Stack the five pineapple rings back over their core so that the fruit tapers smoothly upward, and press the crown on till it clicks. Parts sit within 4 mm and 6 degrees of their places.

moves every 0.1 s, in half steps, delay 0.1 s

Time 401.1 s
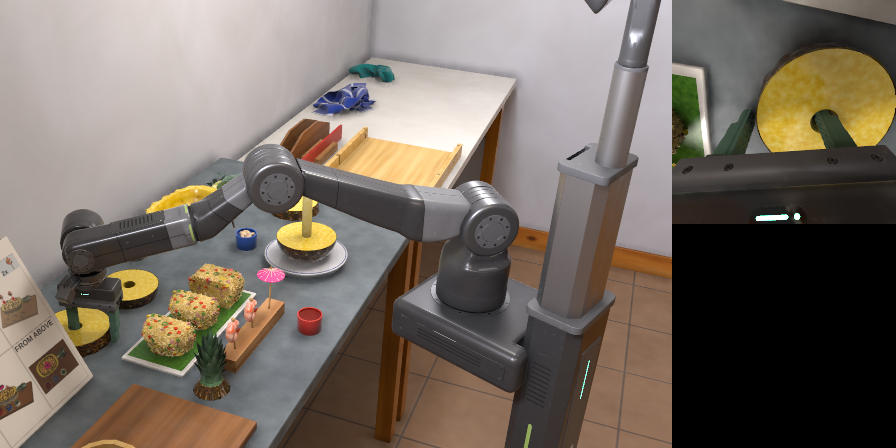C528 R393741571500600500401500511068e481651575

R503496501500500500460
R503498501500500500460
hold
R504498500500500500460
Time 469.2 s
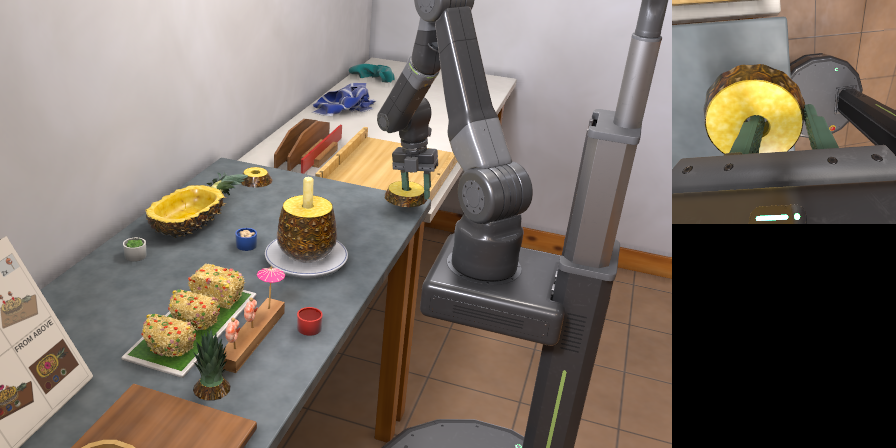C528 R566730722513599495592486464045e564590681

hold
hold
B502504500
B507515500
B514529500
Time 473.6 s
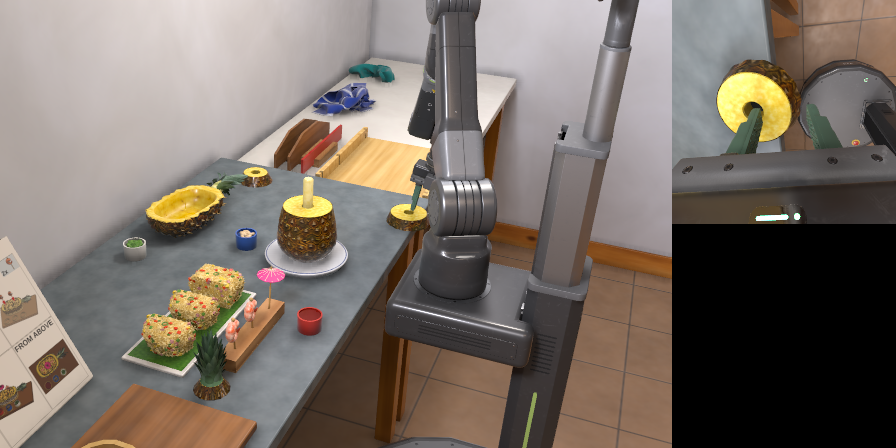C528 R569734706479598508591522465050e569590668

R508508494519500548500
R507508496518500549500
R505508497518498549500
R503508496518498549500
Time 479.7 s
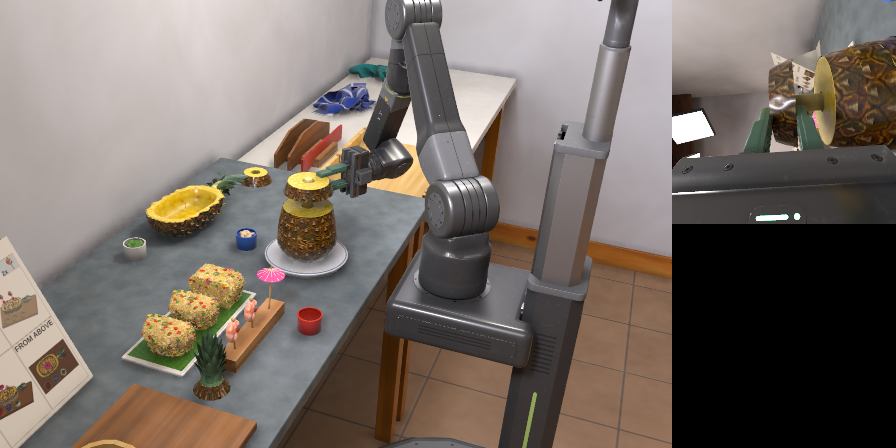C528 R500694660422500437500600500026e548601679

hold
R501498497
hold
hold
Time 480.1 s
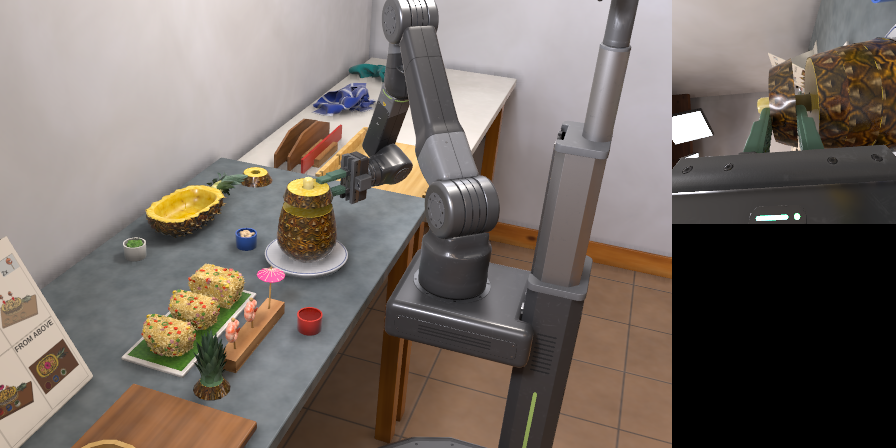C528 R500697660422500437500600500026e547603681

hold
R503498496
hold
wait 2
R501498497500500500514
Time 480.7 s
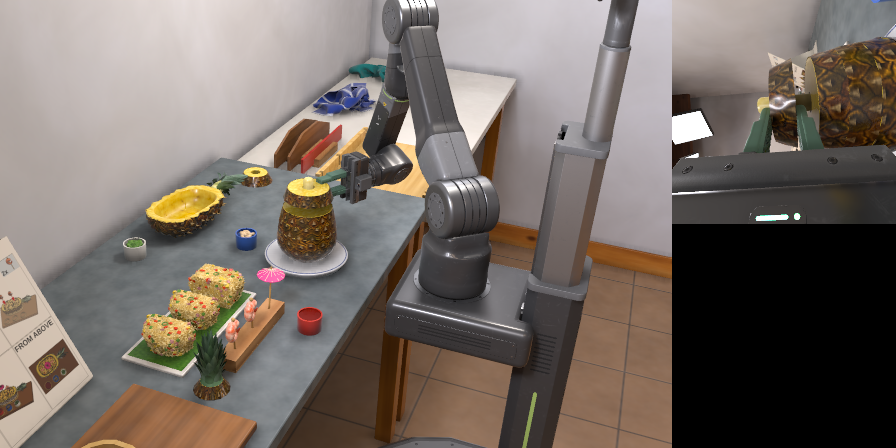C528 R500697660422500437500600500026e547603681

R501498497500500500506
hold
hold
hold
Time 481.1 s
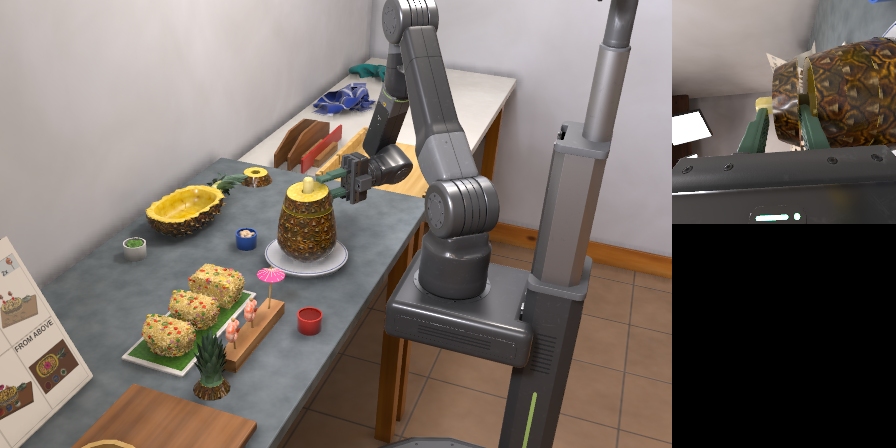C528 R500697660422501437501600501033e547603681

hold
R507494501
R519498511
R530502521
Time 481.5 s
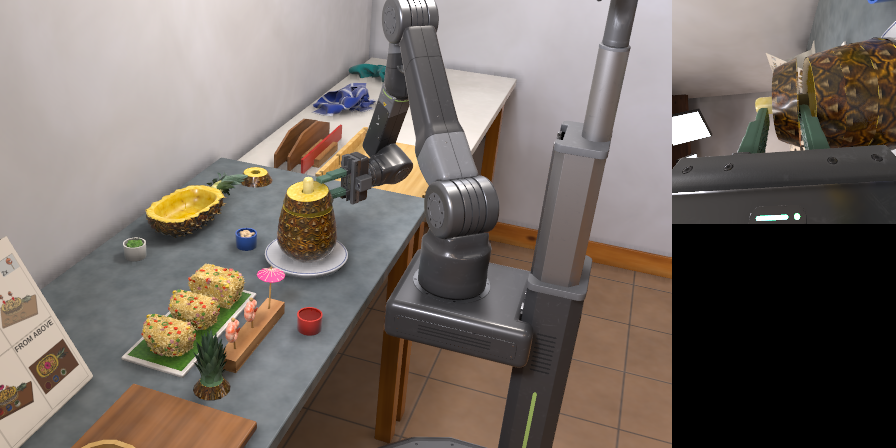C528 R501697660422501437501600501033e547603681

R535504525
R532504524
R531502522
R523500515
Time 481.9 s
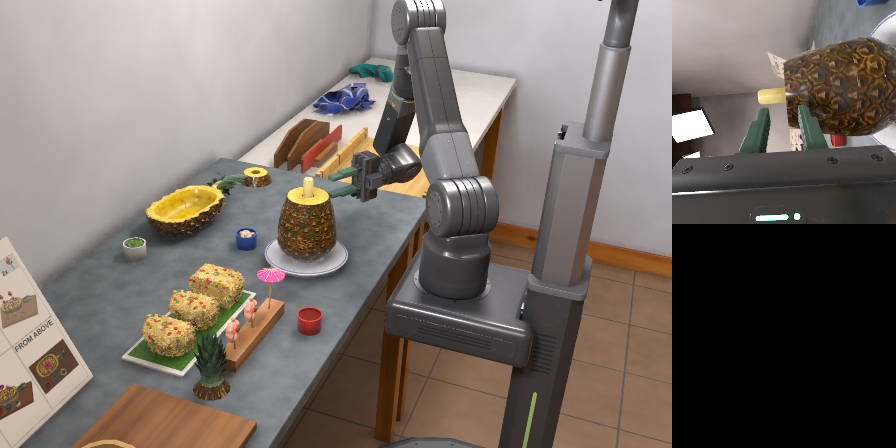C528 R508698666422500437500600500032e552605684

R512500505
hold
hold
hold
R489504519510496497510
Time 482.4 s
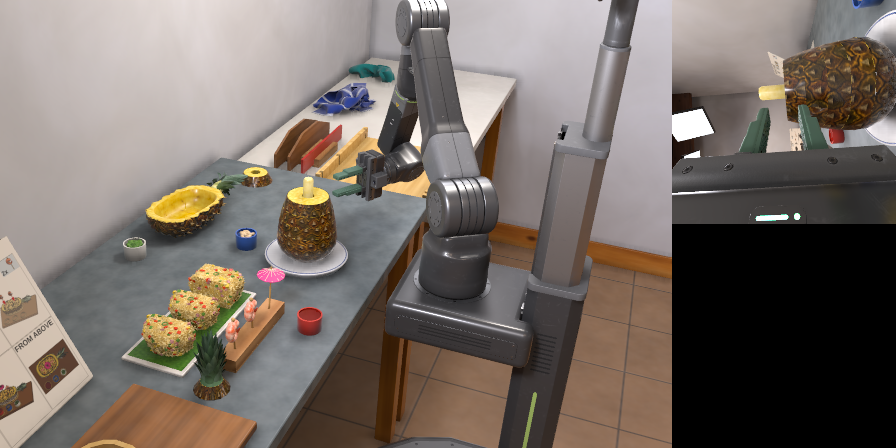C528 R510698667422500437500600500032e554605685

R475512544521492492500
R459522567532486488500
R449530581541484484500
R443534588545482482500
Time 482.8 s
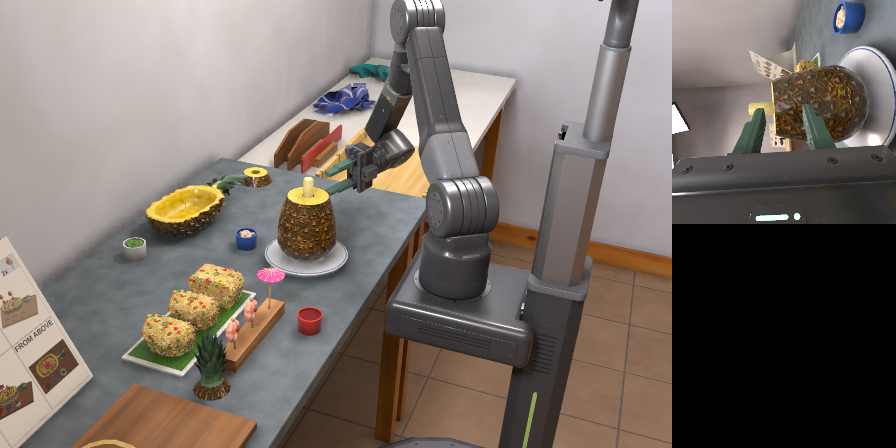C528 R504702678428516433506598517042e551604683

R442534591547480483500
R447536591549480482500
R450534587549480482500
R451534587549480482500
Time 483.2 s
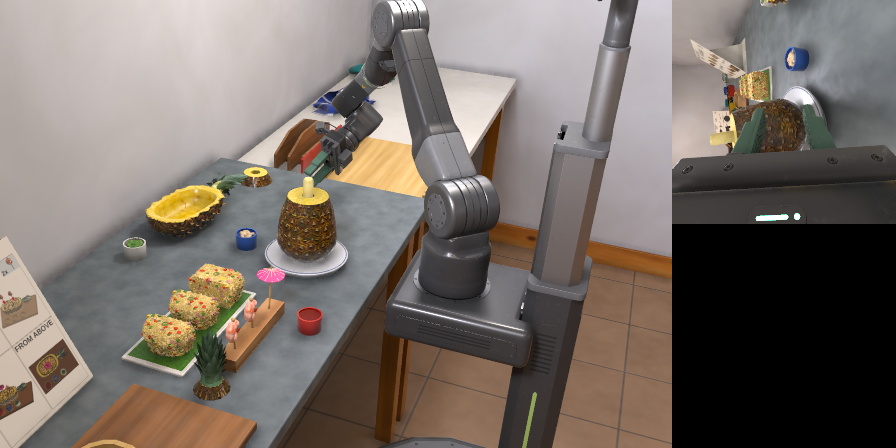C528 R492709698442548434513585551042e542606681

R451534587549482482500
R452532588549482482500
R454530587548480481500
R454528587551480481500
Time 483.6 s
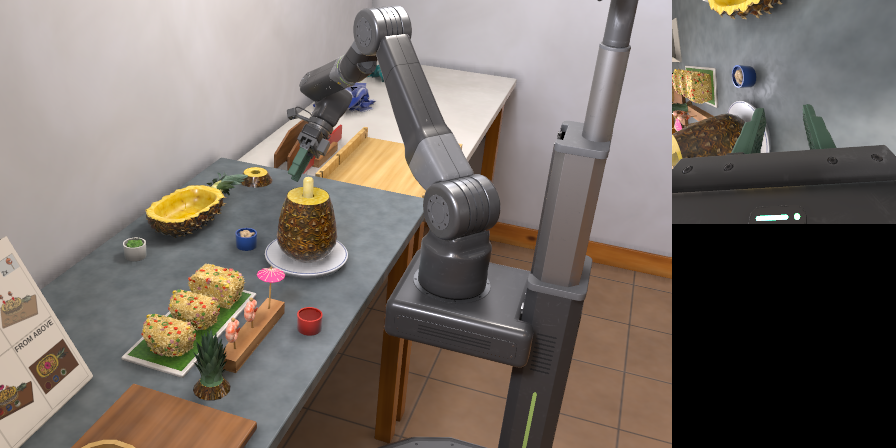C528 R482716717459575448513561578042e532610681

R453528590551480481500
R452526593549480482500
R450528594549480482500
R448526597551480481500
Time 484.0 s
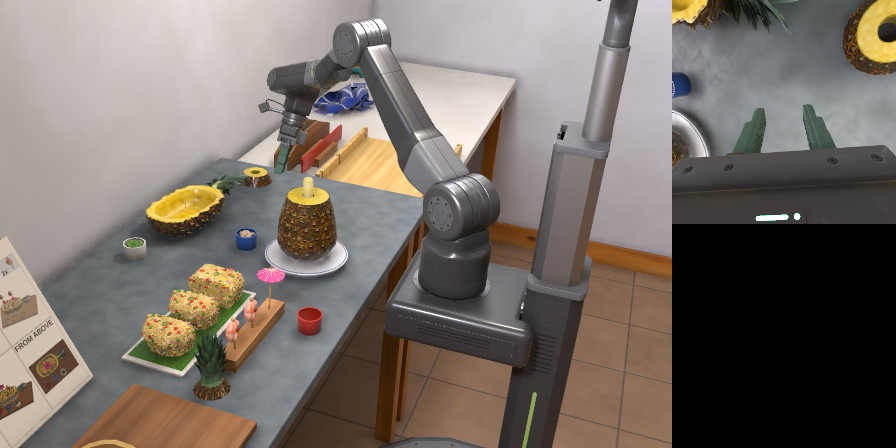C528 R472722737477594473505529596042e522617681

R445524601551480481500
R444524604547480483500
R445522601546482484500
R455518580539486488500
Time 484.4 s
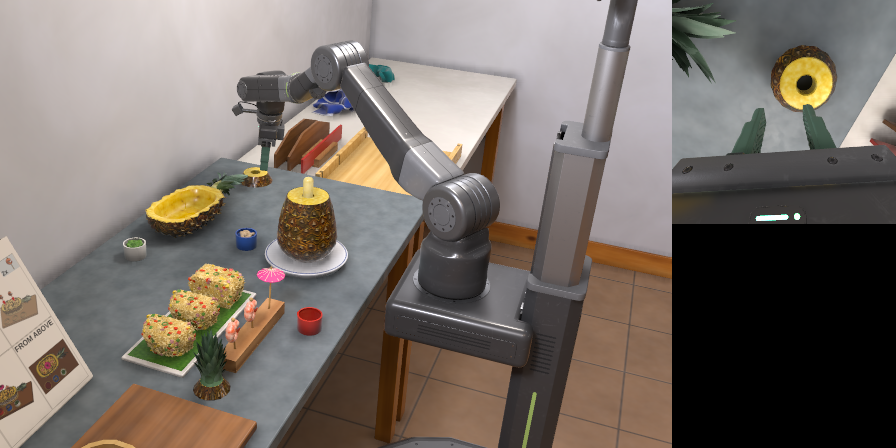C528 R460727759491600505492495600042e510631682

R467514554529490490500
R486506529517494494500
hold
R502498499
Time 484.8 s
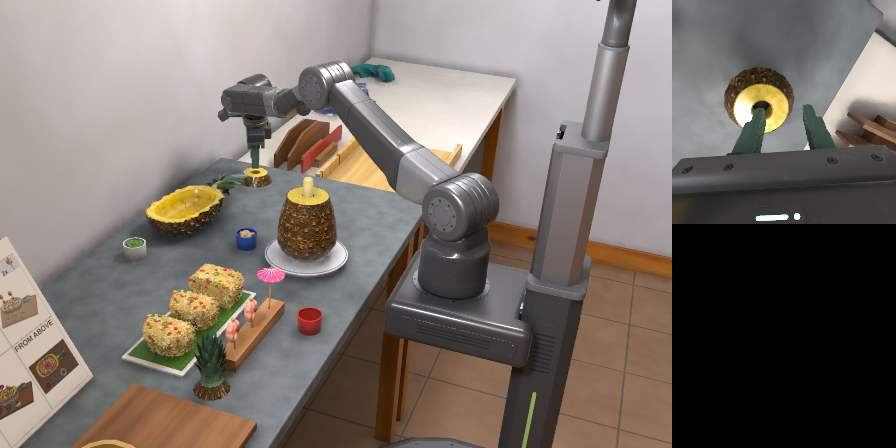C528 R454730770497598521485479597042e504643683

hold
R501502497
R502512499
R502524499
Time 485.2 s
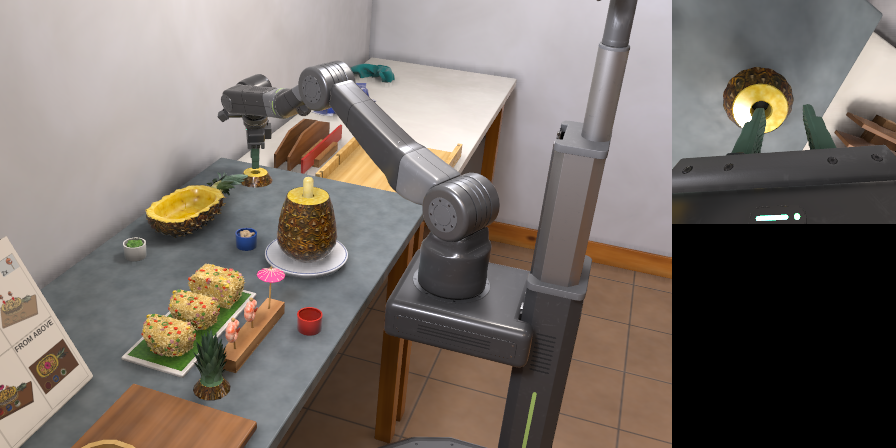C528 R454730770497598521485479597042e504643683

R503530501
R501528502
R501526502
R502524499
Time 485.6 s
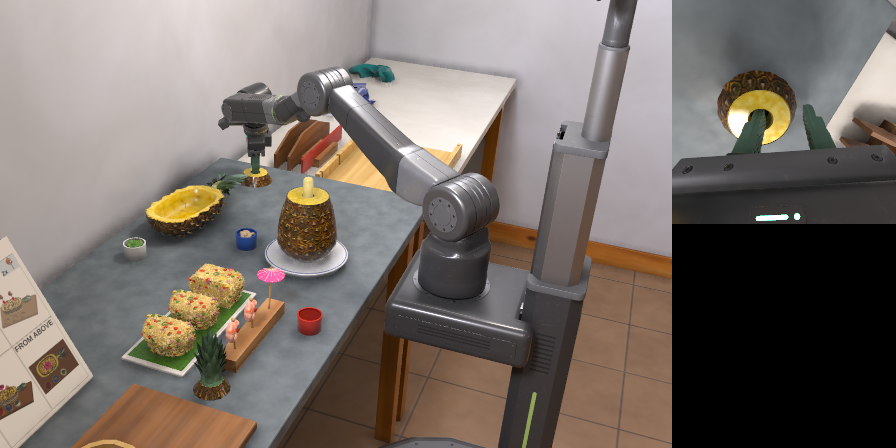C528 R454737770497598521485479597042e503647684

R502512499
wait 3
R501498497500500500460
R501498497500500500460
R501498497500500500460
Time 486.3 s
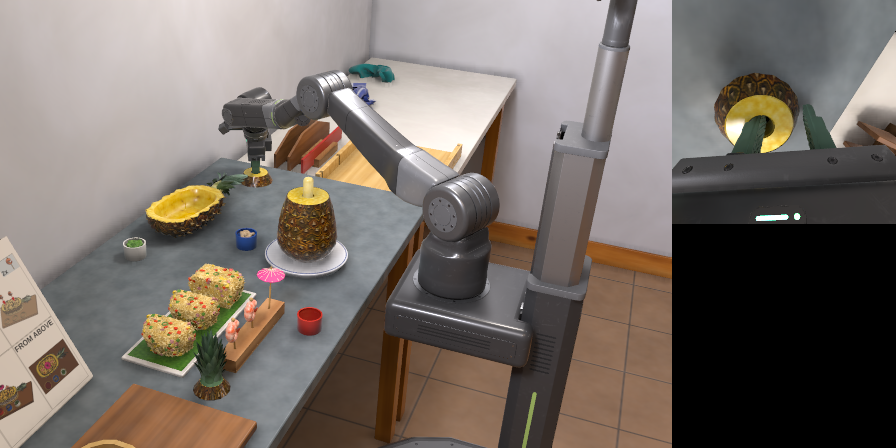C528 R454740771497598521485479597042e503649685

R501498497500500500466
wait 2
R501492497
R501480497
R501470497
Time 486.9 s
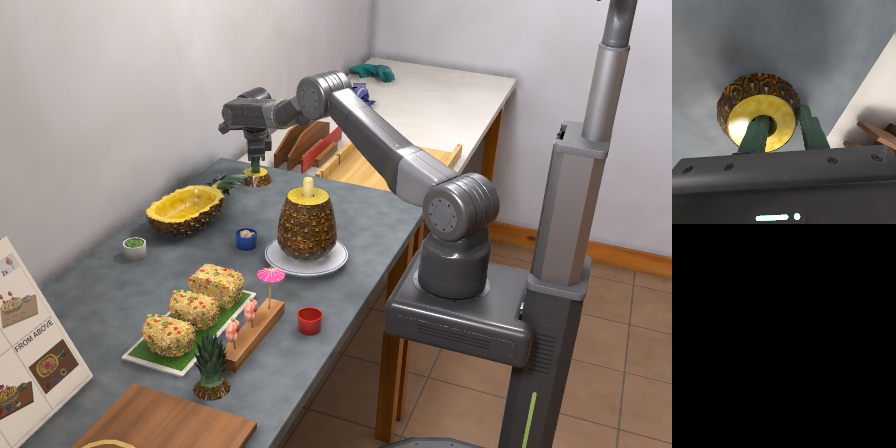C528 R454739771497598521485479597034e503649685

R501470497
R501478497
R501488497
R501494497
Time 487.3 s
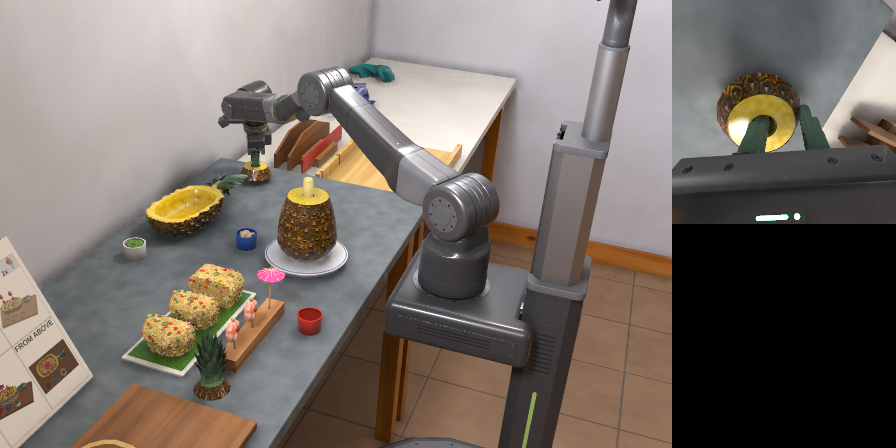C528 R454734771497598521485479597034e503646684

hold
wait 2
R530498485
R561500470500502500500
R594496456501518502500
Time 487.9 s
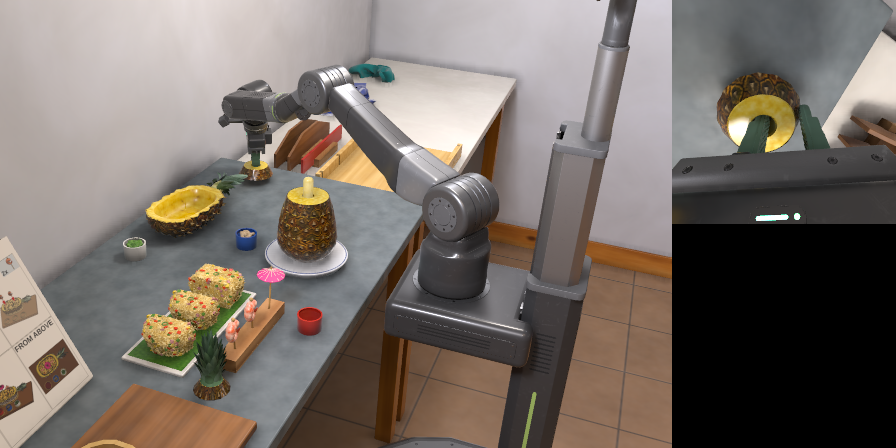C528 R456735770497598521485479597034e504644684

R611496445500536500500
R620496441499552498500
R622496440499564498500
R623494441499572498500
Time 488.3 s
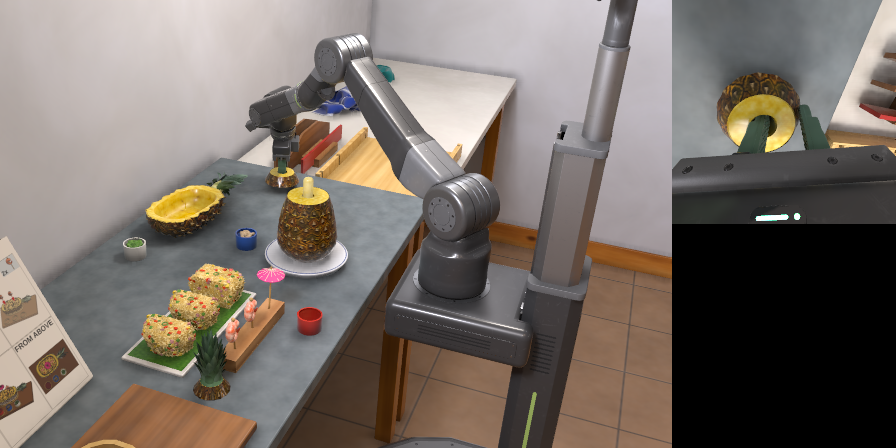C528 R478734759502598522508478597034e513624680

R624492439499578498500
R623494437499582498500
R623494437499584498500
R623494437499586498500
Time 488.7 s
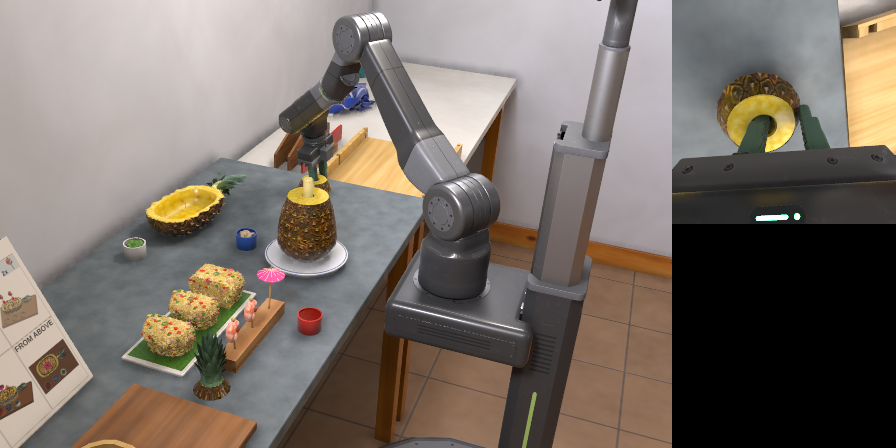C528 R504734746513598517558478578034e523612676

R623494437501586497500
R621496438501584497500
R620498436499582498500
R620502436499578498500
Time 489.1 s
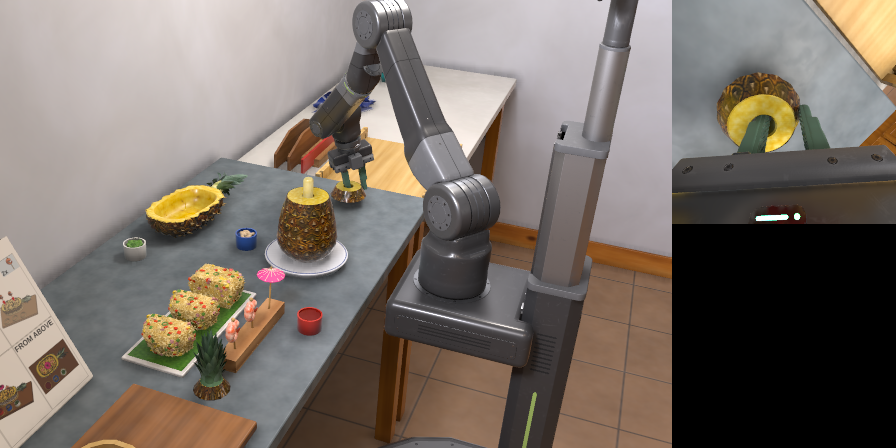C528 R530733733521597507593477530034e533604674

R618504437499572498500
R615508439500564500500
R610512443500554500500
R591514453499532498500
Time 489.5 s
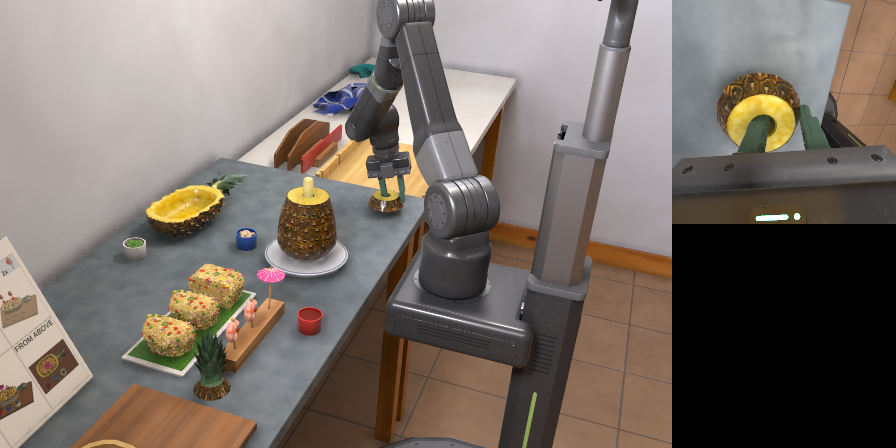C528 R554734720522597495595477478034e545599675

R566516467499512498500
R536516482
R516516492
R504510496
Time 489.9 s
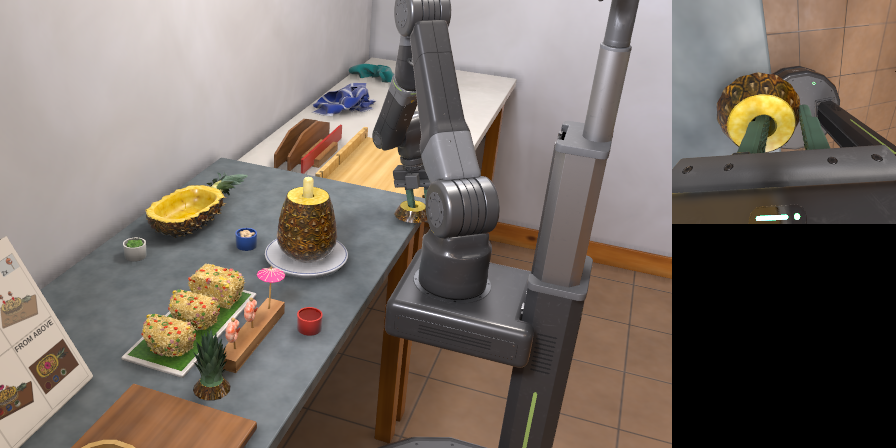C528 R569738713521597491591477465034e553598677

hold
hold
hold
R499500498502500499514
R499500498502500499504
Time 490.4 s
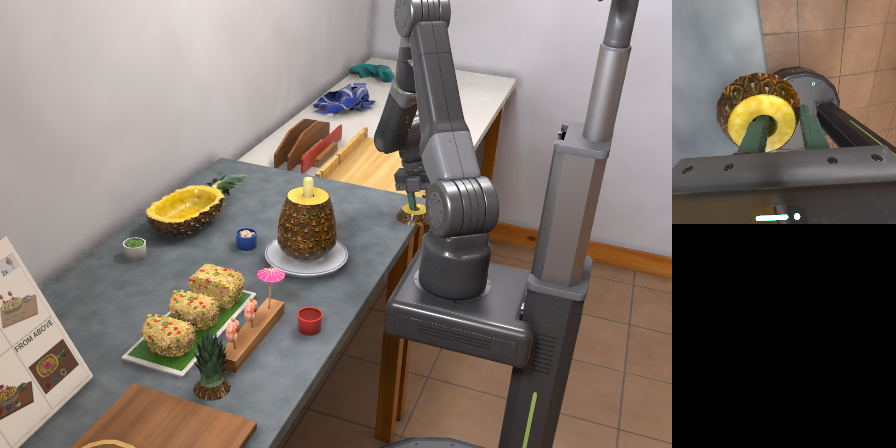C528 R570739712522597491591477465033e553599678

hold
hold
hold
R499502498500500500500
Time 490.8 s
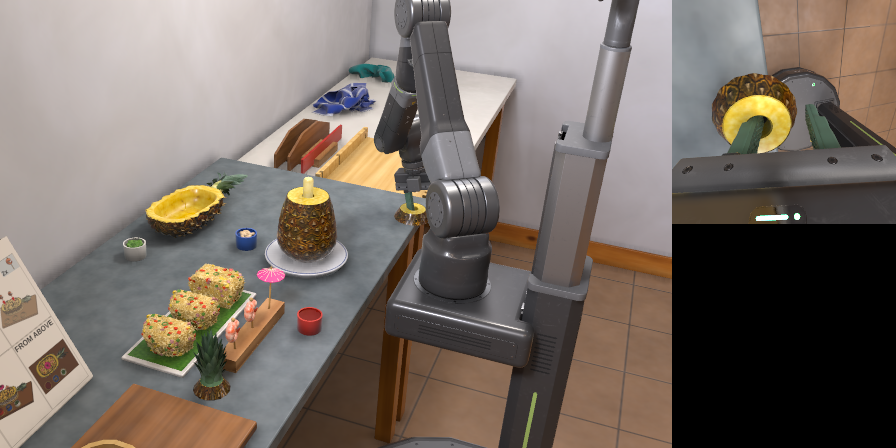C528 R570739712522597492591477465047e553599678

hold
hold
R501486497501500502500
R501466497502500504500
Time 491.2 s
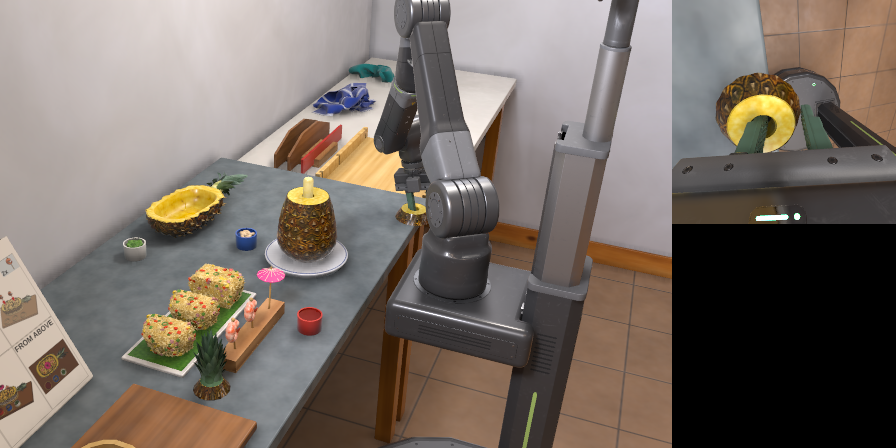C528 R570739712521597492591477465037e553599678

R504458498505500511500
R504466498508500521500
R505484497511500530500
R506498495513500540500
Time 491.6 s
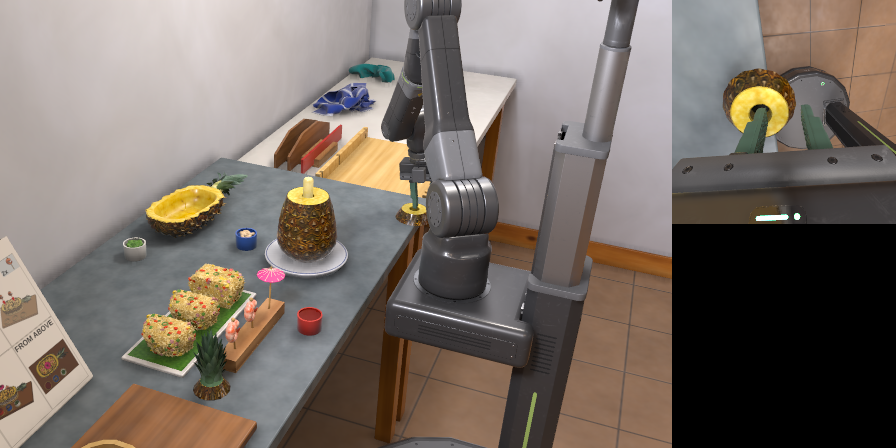C528 R570732712511599496593489464037e557593672

R508506494517500547500
R509508496519500551500
R509508496519500551500
R507508496519500551500
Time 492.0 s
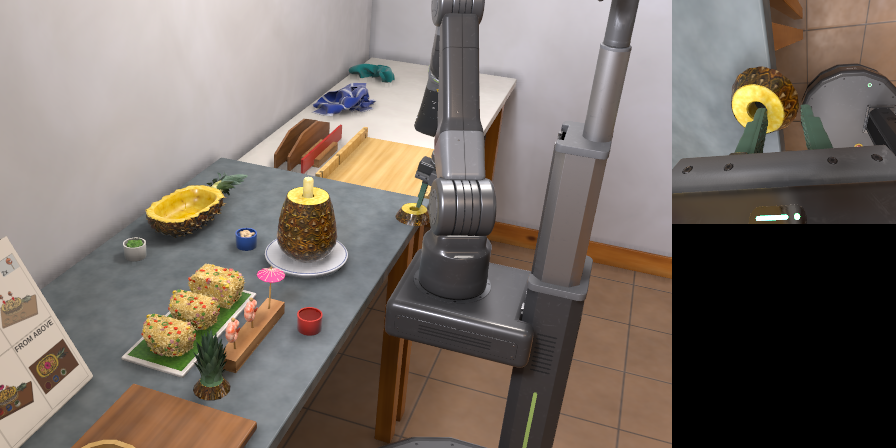C528 R572734711476597509590525465037e570591671

R507506496520500550500
R507508496520500550500
R506508495519498551500
R503508496519498553500
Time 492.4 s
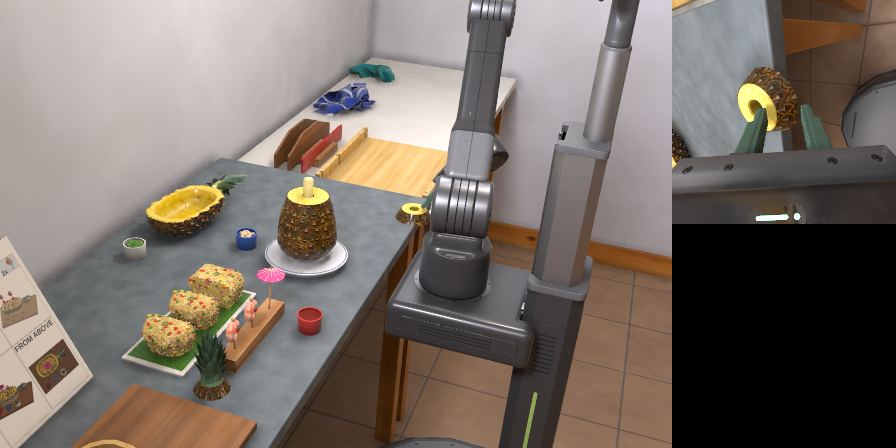C528 R574736711445580522575560471037e589596676

R499508498519500553500
R497508499519500551500
R496506500519500551500
R493504499519500551500
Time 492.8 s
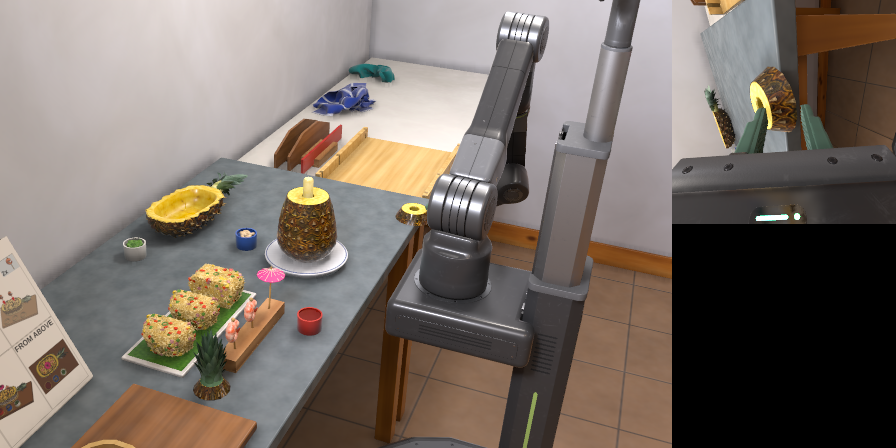C528 R574738711417546532543589483037e614616687

R489504501520500550500
R482502504520500550500
R479500503518500545500
R481498503512500534500
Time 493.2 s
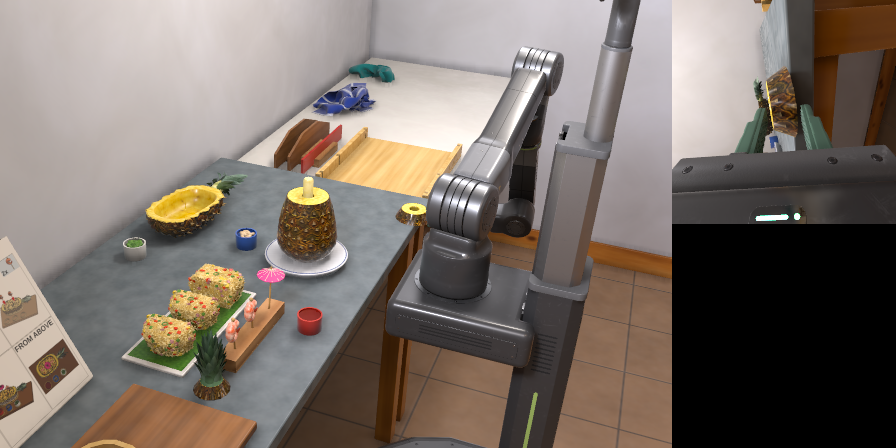C528 R572738712408514536513599495037e623633693

R487498502508500521500
hold
hold
hold
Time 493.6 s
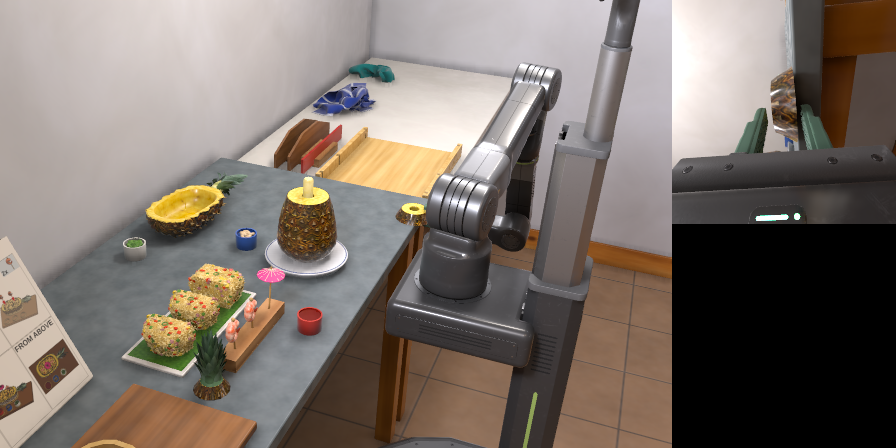C528 R570738712407500537500600500037e625643697

R497500499
hold
R494500501
hold
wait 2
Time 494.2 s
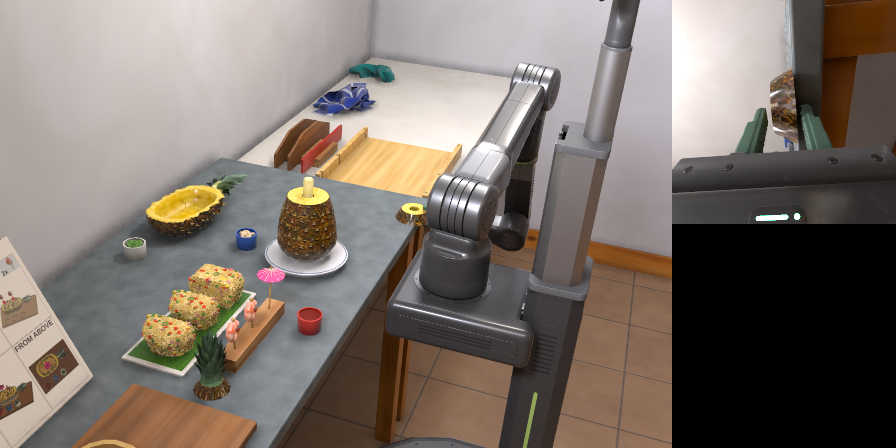C528 R569738713407500537500600500037e625643698

R497500499500500500463
hold
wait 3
R499500498
R496496497
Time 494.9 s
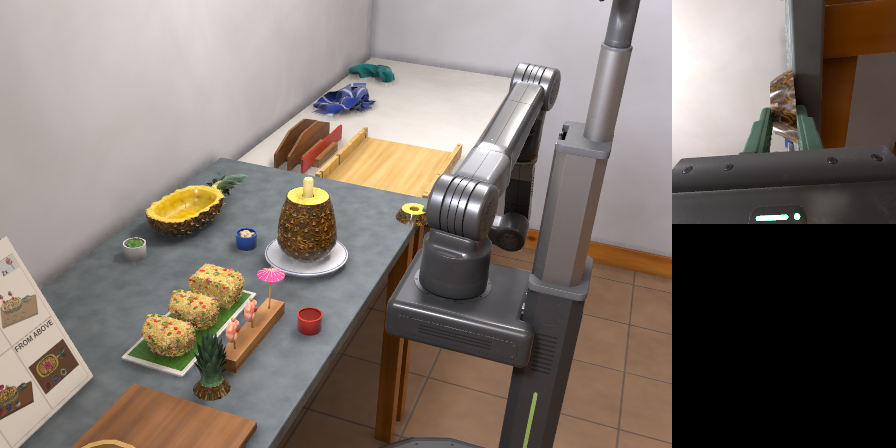C528 R569738713407500537500600500025e625643698

R492482493
R483462488
R462440472
R443426457501498502500
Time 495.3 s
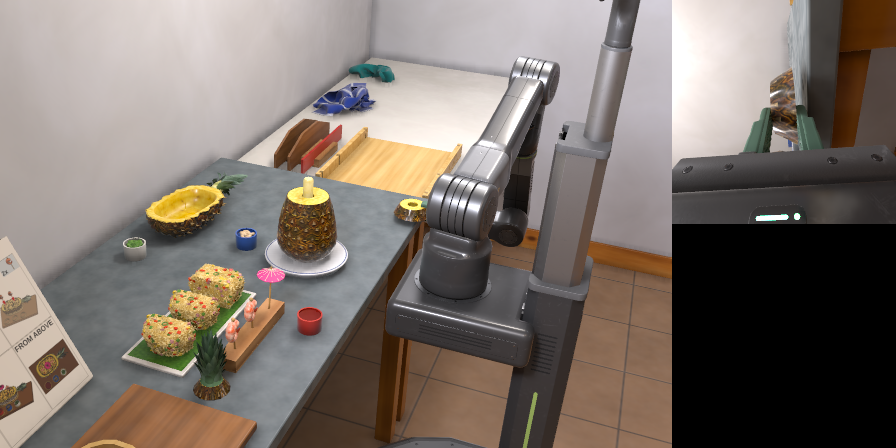C528 R567733711407501537501600500026e623639697

R430414443501490502500
R423408435500480500500
R422406432500470500500
R421408430501464502500
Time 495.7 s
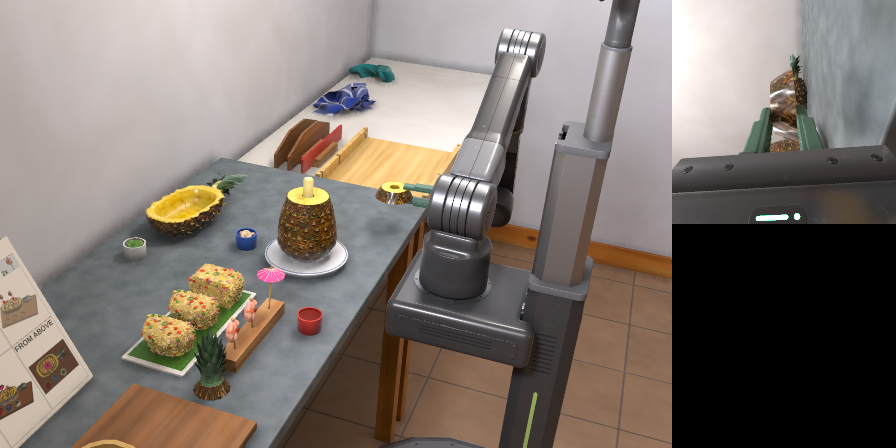C528 R552714699404501528501600500026e612622693

R419410426501460502500
R416412425501458502500
R415418424501458502500
R414422422498458501500
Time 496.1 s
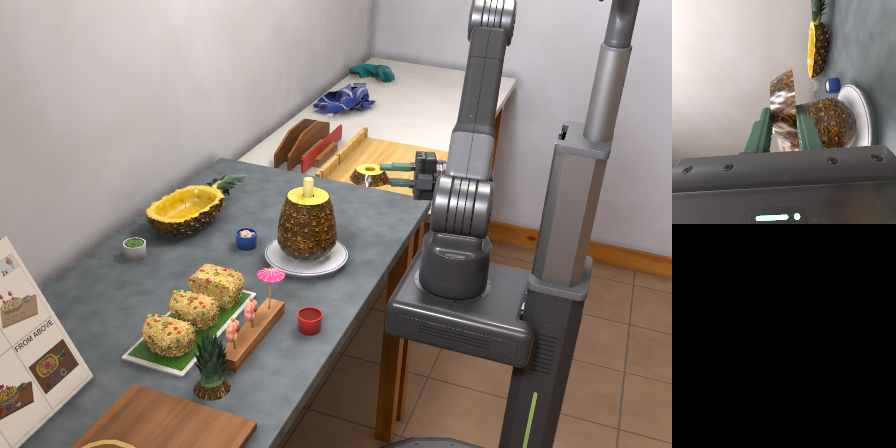C528 R534696684400500499500600500026e592603683

R411430419498460501500
R406440419501464502500
R403460421501476502500
R405480426500486500500
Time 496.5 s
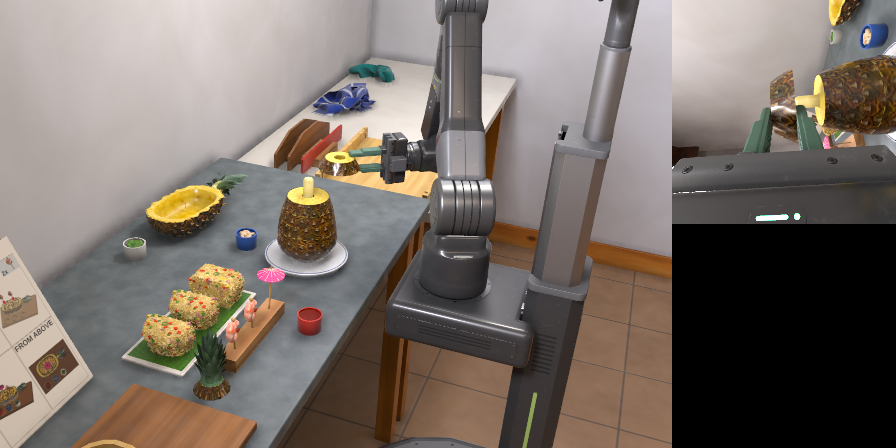C528 R515682667404500472500600500026e571590669

R425498443
R448510463
R474512484
R491506495
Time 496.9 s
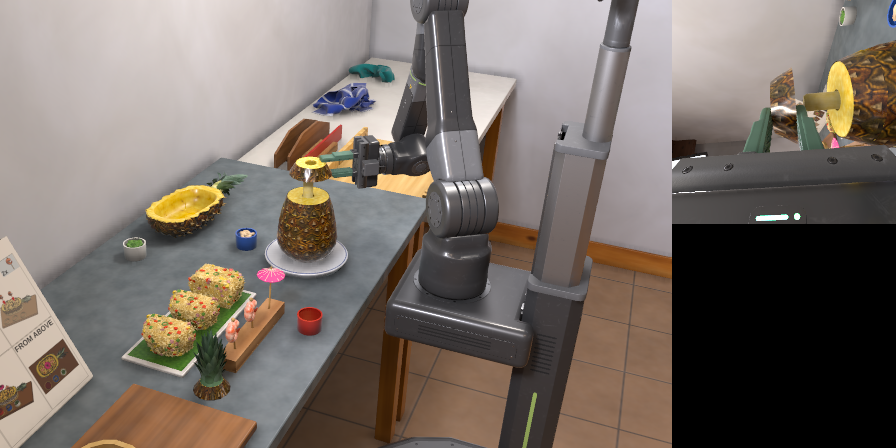C528 R500682657405501468500600500026e558588664

hold
hold
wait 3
R504500498
hold
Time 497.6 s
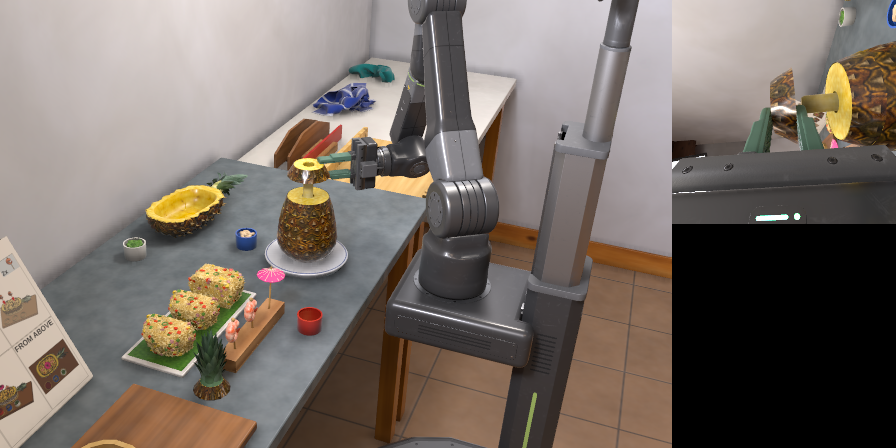C528 R500682657405501468501600500026e558588664

R501498497
hold
hold
R499508498
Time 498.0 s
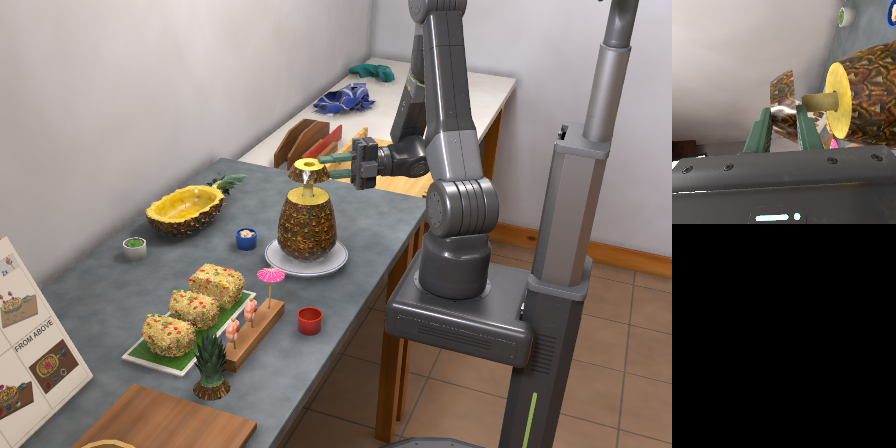C528 R500682657405501468501600500026e558588664

R498518501
R498522501
R499522498
R501524497
